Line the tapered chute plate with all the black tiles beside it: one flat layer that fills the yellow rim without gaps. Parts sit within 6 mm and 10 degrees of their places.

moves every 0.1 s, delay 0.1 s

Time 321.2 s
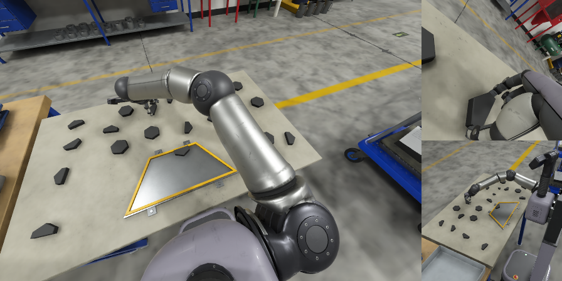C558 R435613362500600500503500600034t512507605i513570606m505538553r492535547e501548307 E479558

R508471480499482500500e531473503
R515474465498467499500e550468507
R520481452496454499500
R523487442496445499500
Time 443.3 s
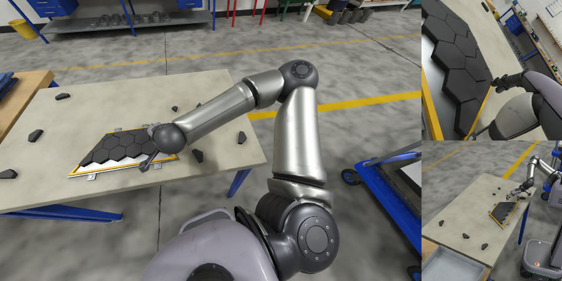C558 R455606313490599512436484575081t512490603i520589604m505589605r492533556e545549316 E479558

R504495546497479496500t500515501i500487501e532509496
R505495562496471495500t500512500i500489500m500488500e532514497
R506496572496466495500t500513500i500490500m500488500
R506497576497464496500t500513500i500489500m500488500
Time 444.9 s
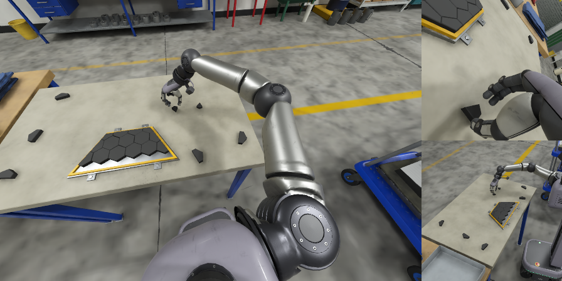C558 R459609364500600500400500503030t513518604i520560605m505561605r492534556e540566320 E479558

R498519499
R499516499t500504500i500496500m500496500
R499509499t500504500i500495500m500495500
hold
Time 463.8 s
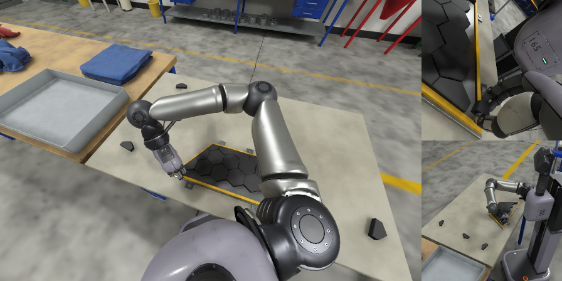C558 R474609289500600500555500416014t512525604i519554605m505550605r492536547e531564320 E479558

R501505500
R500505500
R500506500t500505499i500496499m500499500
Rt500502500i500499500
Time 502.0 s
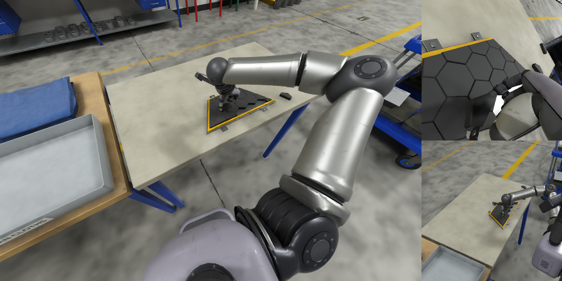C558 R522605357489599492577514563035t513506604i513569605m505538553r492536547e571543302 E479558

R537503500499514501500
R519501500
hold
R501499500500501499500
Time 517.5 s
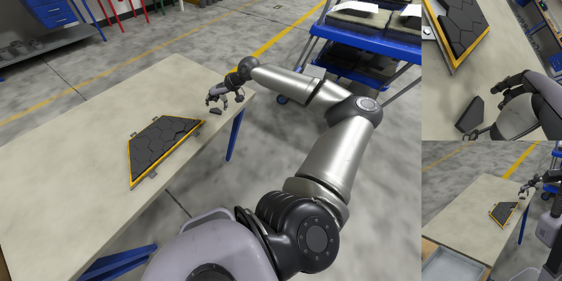C558 R505609360500600499405500530045t512500604i512579605m505537562r492534556e580561303 E479558

R499517499501500499500t500504500i500496500
R499520499t500505500
R499516499t500505500i500496500
R499509499t500504500i500496500
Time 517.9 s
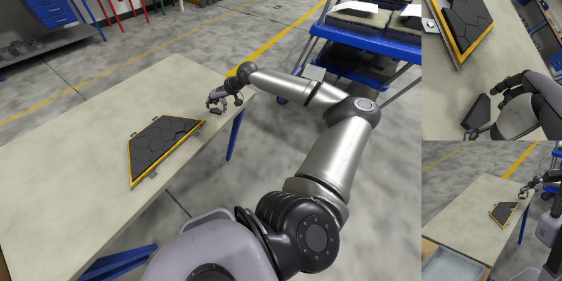C558 R505614360501600500405500531039t512505604i512575605m505537562r492534556e580562303 E479558

Rt500504500i500495500
Rt500504500
Rt500499500i501500500
Rt501504500i501495500r500500499
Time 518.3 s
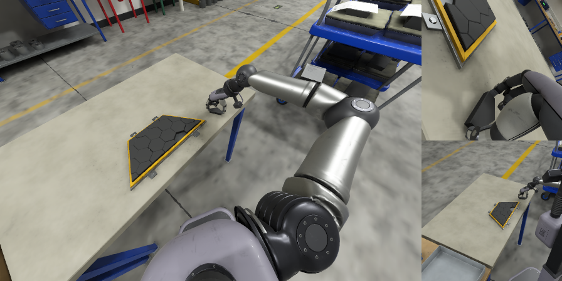C558 R505615360500600500405500530035t512507604i513572605m505537562r492534556e580563303 E479558

Rt501509500i501490500m500500497r500500498
Rt501513499i501487499r500500497
hold
Rt501514499i501486499m500500497r500500498
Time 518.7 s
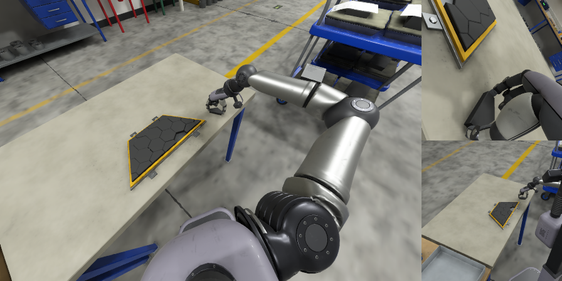C558 R505615360501600500405500530033t513508604i513571605m505537559r492534553e580563303 E479558

Rr500500498
R500498499i500486499m500500497r500500498
R500492499m500500497r500500498
R498484498
R491475492500493501500i501487499m500500498r500500498
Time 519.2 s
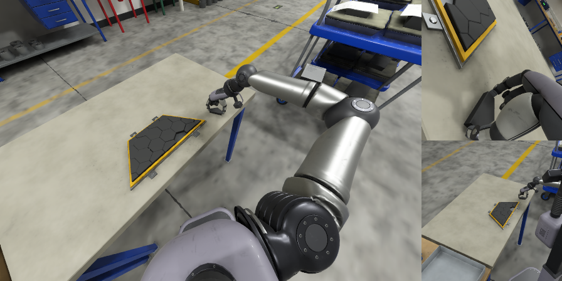C558 R506614360501600500405500530033t513508604i512570605m505537555r492534550e580562303 E479558

R482471483500484501500e494495504
R468474469499471500500m500501498r500501498e486495510
R456481457499459500500e476495517
R448489449500451500500e468498522
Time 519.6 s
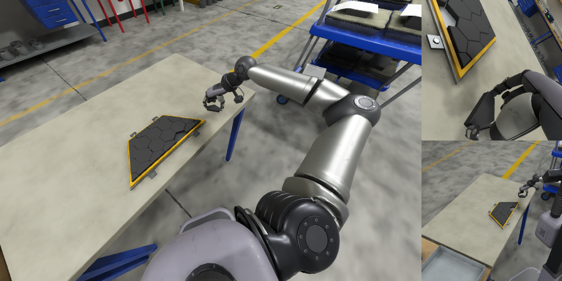C558 R499606354500600500401500512034t513508604i512570605m505537553r492534548e576560305 E479558

R444496446500447500500
R444502444500446500500t500514499r500501499
R445506445499447500500
R451508451499453501500
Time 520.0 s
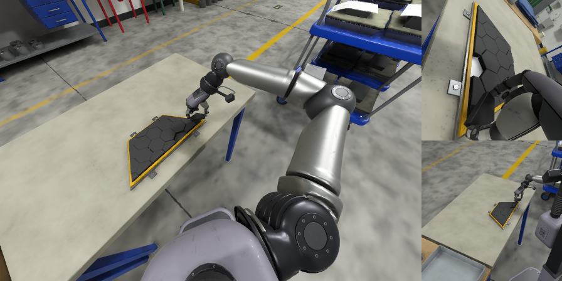C558 R482605338501600500410501456034t513508604i512570605m505538553r492535547e563559313 E479558

R460508460499462501500
R474505474500475501500
R486502485500487500500
hold
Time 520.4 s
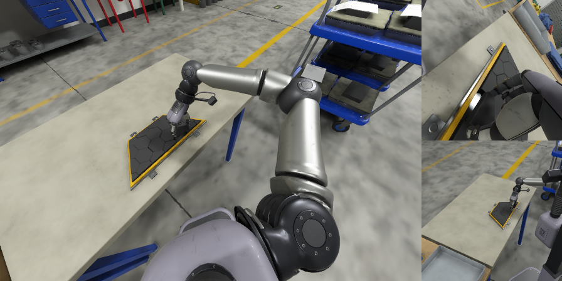C558 R471607326500600500434500425034t512508604i512570605m505538553r492536547e551560317 E479558

hold
hold
R500500499
hold
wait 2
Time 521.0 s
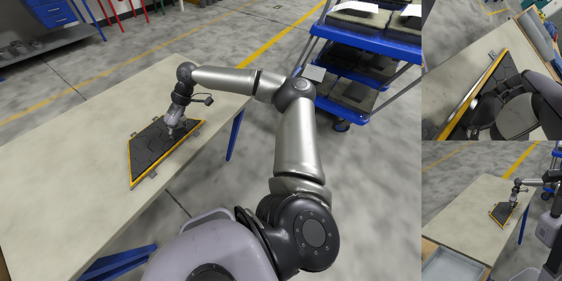C558 R470608325500600500436500423034t512508604i512570605m505538553r492536547e551560317 E479558

R500500499
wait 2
R499505499
R499509499
R499509499
R499506499t500511499i501490499
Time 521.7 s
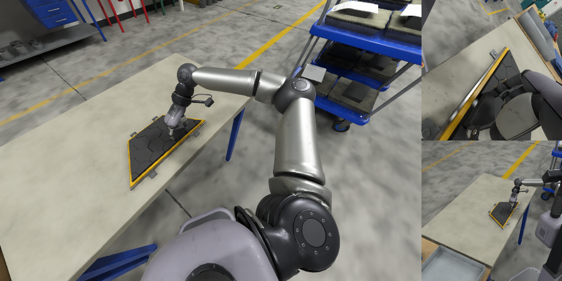C558 R470609325500600500436500423034t512508604i512570605m505538553r492536547e551561318 E479558

Rt500504500i500497500
Rt500499500i500501500
Rt500498500i500502500
Rt500497500i500503500
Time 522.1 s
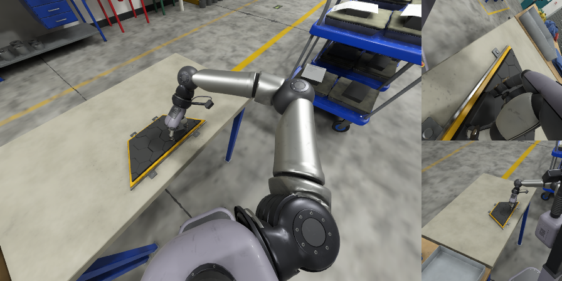C558 R470610325500600500436500423036t512506604i512572605m505538553r492536547e550561318 E479558

Rt500496500i500504500
Rt500496500i500505500m500499504r500499504
Rm500500505r500498505
Ri500503500m500500505r500498505
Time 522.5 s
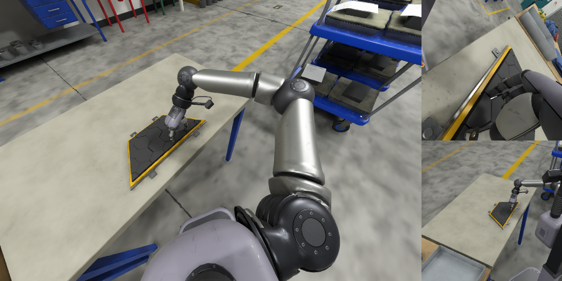C558 R470611325500600500436500423042t512503604i512576605m505537555r492535549e551561318 E479558

Ri500501500m500500505r500499505
Ri500499500m500499504
Rm500499504
hold
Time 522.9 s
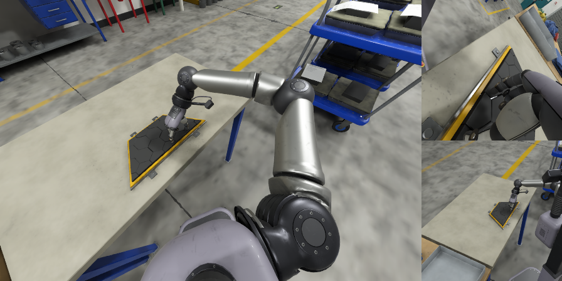C558 R470611325500600500436500423043t512501604i512577605m505537561r492533555e551561318 E479558

hold
Rr500500501
hold
R499499499
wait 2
R499491499
R500481499t500496500i500505500
R506462500t500489499i500510499e507489496
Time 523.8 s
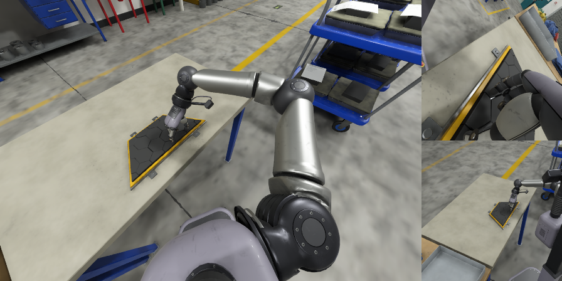C558 R470609325500600500436500423043t512501604i512577605m505536562r492533556e550560317 E479558

R516446502t501490499i501510499
R530434505
R542431507i500502500
R547439508
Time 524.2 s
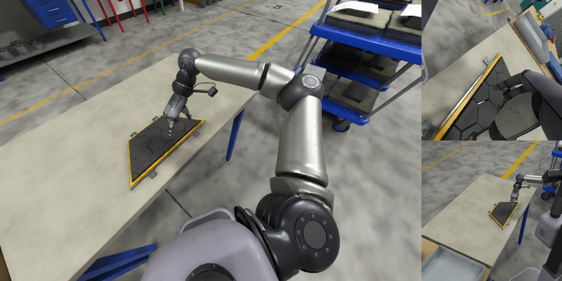C558 R476593327500600500436500423058t513491604i513588604m505536562r492533556e556554315 E479558

R544452507
R531470504
R517484502
hold
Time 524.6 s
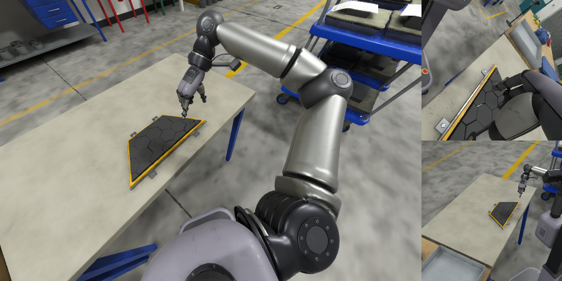C558 R488579329500600500436500423058t513491603i513586605m505536562r492533556e562551311 E479558

hold
hold
hold
hold
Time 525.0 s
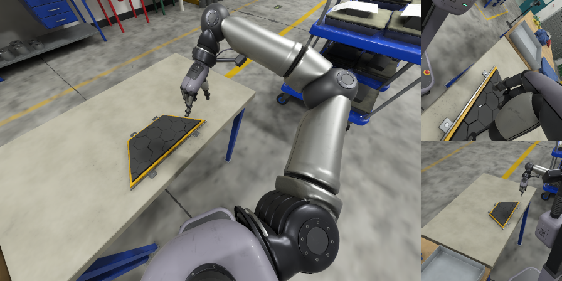C558 R489578329500600500436500423058t513491603i513586605m505536562r492533556e563551311 E479558

hold
hold
hold
hold
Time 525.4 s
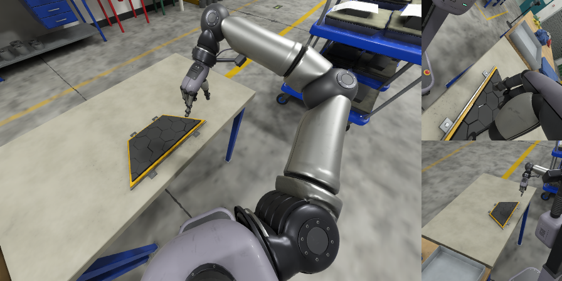C558 R489578329500600500436500423058t513491603i513586605m505536562r492533556e562551311 E479558

hold
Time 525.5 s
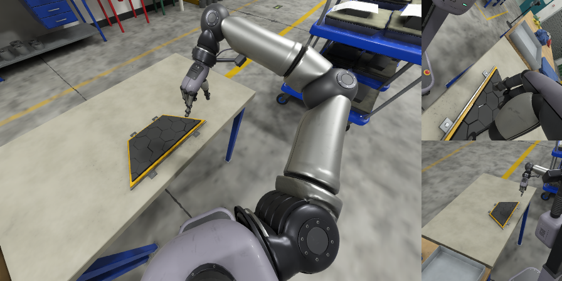C558 R489578329500600500436500423058t513491603i513586605m505536562r492533556e562551311 E479558

hold
hold
hold
hold
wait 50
done
